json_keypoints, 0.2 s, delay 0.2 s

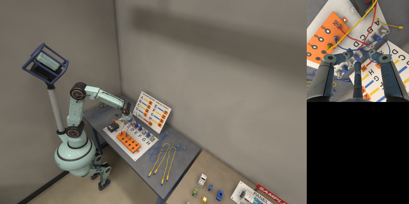R 353 -215 191, 20 21 -96, 93 27 26, 27, tips 0 -21 147, 18 11 146, -19 11 146. Base. Camera -207 -948 1191, 60 48 -64, 67 -74 7
{"arm": {"points": [328.4, -239.8, 306.0, 331.1, -221.3, 185.1, 374.6, -208.5, 197.1], "thumb": [0.0, -21.1, 146.7], "index": [18.5, 11.1, 146.2], "middle": [-18.8, 11.0, 146.3]}, "base": [0.0, 0.0, 0.000]}

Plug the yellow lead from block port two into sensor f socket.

{"arm": {"points": [365.4, -177.6, 298.6, 380.5, -130.7, 186.7, 424.2, -145.8, 196.2], "index": [18.5, 10.8, 145.5], "middle": [-18.9, 11.1, 145.7]}}
